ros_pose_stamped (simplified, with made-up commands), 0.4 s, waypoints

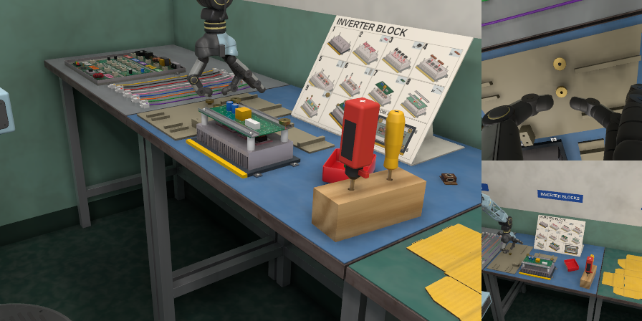R 765 16 46, 1 0 -100, 94 -35 1, 26, tips 0 -26 158, 30 122 159, 0 24 160, -30 124 157. Base. Camera -87 -1140 457, 58 71 -40, 78 -63 0
pose: {position: {x: 0.7651, y: 0.0160, z: 0.0457}, orientation: {x: 0.822, y: 0.570, z: 0.002, w: 0.003}}
gripper: {position: 0.0264}
thumb: {thumb_x: 0.0000, thumb_y: -0.0260, thumb_z: 0.1578}
index: {index_x: 0.0303, index_y: 0.1221, index_z: 0.1593}
middle: {middle_x: 0.0000, middle_y: 0.0236, middle_z: 0.1598}
ring: {ring_x: -0.0303, ring_y: 0.1244, ring_z: 0.1570}
base: {forward: 0.0000, left: 0.0000, turn_left: 0.000}

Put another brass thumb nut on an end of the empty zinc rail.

pose: {position: {x: 0.7639, y: 0.0134, z: 0.0141}, orientation: {x: 0.823, y: 0.568, z: 0.004, w: 0.003}}
gripper: {position: 0.0266}
thumb: {thumb_x: 0.0000, thumb_y: -0.0258, thumb_z: 0.1578}
index: {index_x: 0.0303, index_y: 0.1261, index_z: 0.1554}
middle: {middle_x: 0.0000, middle_y: 0.0244, middle_z: 0.1600}
ring: {ring_x: -0.0303, ring_y: 0.1245, ring_z: 0.1569}
